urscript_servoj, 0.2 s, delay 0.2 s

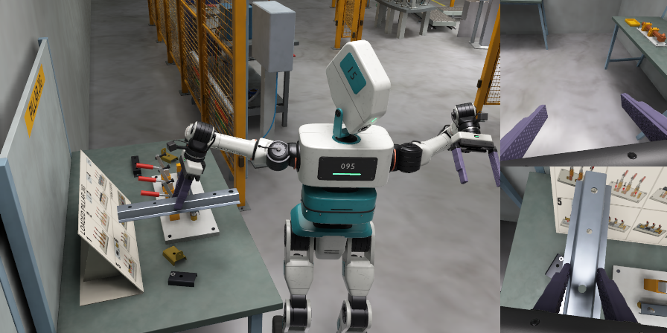R joints 55 104 -24 110 -93 114 79, 294 -582 270, 11 -35 -93, -96 -28 0, 46. L joints 98 133 -36 140 -61 79 34, 267 415 350, 80 5 -60, 20 -96 19, 128. Torso joints 343. Base. Camera 1587 -324 1130, -87 -1 -49, -2 100 1
servoj([0.9538, 1.8204, -0.4110, 1.9214, -1.6276, 1.9876, 1.3777]) # right
rq_move(164) # right
servoj([1.7140, 2.3162, -0.6341, 2.4383, -1.0729, 1.3873, 0.5929]) # left
rq_move(0) # left
set_torso([0.343])
set_base([0.000, 0.000, 0.0000])

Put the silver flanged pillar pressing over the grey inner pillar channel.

servoj([0.9516, 1.8182, -0.3994, 1.9239, -1.6275, 1.9981, 1.3803]) # right
rq_move(184) # right
servoj([1.7190, 2.3204, -0.6388, 2.4392, -1.0732, 1.3868, 0.5890]) # left
set_base([0.043, -0.006, -0.2515])
